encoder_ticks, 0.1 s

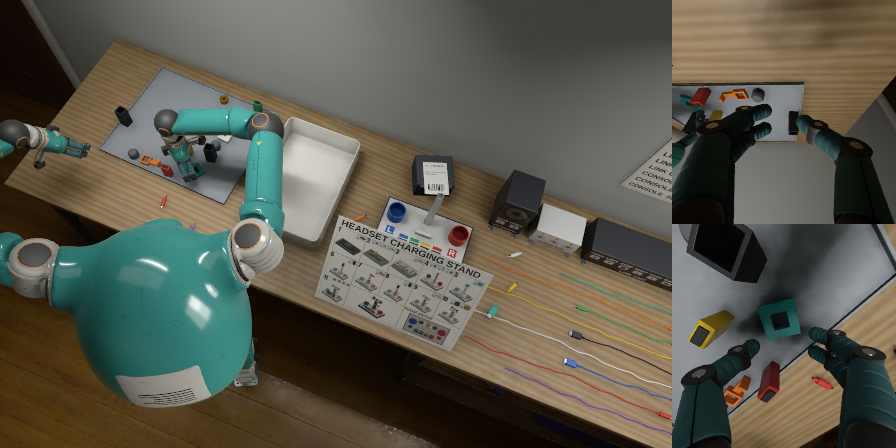R joints 99 34 -89 86 -90 75 58, 479 -22 49, -2 -2 -100, -96 -26 2, 54, tips 0 -36 145, 12 35 147, -12 35 147. L joints 92 89 -85 114 -90 44 101, 520 269 157, 40 -30 -87, 60 80 0, 27, tips 0 23 145, 12 -21 146, -12 -21 147. Torso joints 455. Base. Camera -405 -296 1492, 41 -10 -91, -13 -99 6
3174,2431,1038,3027,1027,2898,2703,54,0,-36,145,12,35,147,-12,35,147,3099,3061,1076,3344,1026,2544,3193,27,0,23,145,12,-21,146,-12,-21,147,455,0,0,2048

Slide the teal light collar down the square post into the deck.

3165,2431,1034,3020,1021,2890,2696,54,0,-36,145,12,35,147,-12,35,147,3098,3061,1076,3344,1026,2544,3193,27,0,23,145,12,-21,146,-12,-21,147,455,0,0,2048
